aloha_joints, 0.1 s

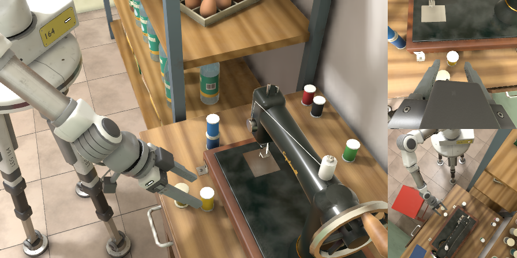R joints 53 64 40 95 12 16 -87, 608 -116 68, 50 41 -76, 63 -78 0, 54. Torso joints 299. Camera 883 -551 801, -36 58 -73, 87 50 -3
[0.921, 1.117, 0.698, 1.662, 0.207, 0.277, -1.510, 0.68, 0.299]

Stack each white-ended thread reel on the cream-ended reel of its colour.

[0.872, 1.174, 0.684, 1.610, 0.201, 0.256, -1.505, 0.68, 0.299]
